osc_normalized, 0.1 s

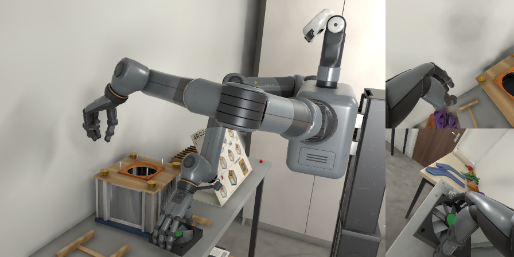R 406 274 56, 1 3 -100, 19 98 3, 96, tips 16 -21 117, 30 113 119, 6 112 121, -19 113 118. L 640 319 353, 0 -1 -100, -100 3 0, 19, tips 16 -29 124, 25 -65 125, 6 -64 125, -13 -41 66. Base. Camera 61 1182 697, 32 -90 -29, -94 -35 6

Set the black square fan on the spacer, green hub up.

[-0.001, -0.001, 0.138, 0.000, 0.000, -0.025, -1.00, 0.000, 0.000, 0.000, -0.001, 0.000, 0.006, 0.000, 0.000, 0.000, 0.000, 0.000, 0.000, 0.000, 0.000, 0.000, 0.000, 0.000, 0.000, 0.60, 0.000, 0.000, 0.000, 0.000, 0.000, 0.000, 0.000, 0.000, 0.000, 0.000, 0.000, 0.000, 0.000, 0.000, 0.000]
